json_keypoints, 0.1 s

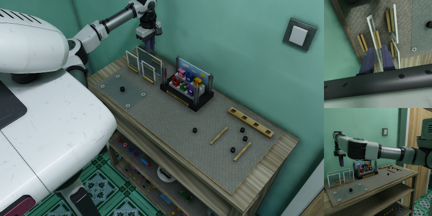R 768 292 156, -1 0 -100, -100 0 1, 18. Base. Camera 65 -507 946, 45 48 -75, 70 -72 -4
{"arm": {"points": [768.3, 292.5, 275.6, 786.3, 292.1, 155.5, 748.8, 292.0, 155.8]}, "base": [0.0, 0.0, 0.000]}

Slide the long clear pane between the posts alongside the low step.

{"arm": {"points": [775.7, 313.2, 259.6, 793.9, 313.5, 139.6, 756.4, 313.8, 139.7]}, "base": [-0.2, -0.2, 0.000]}
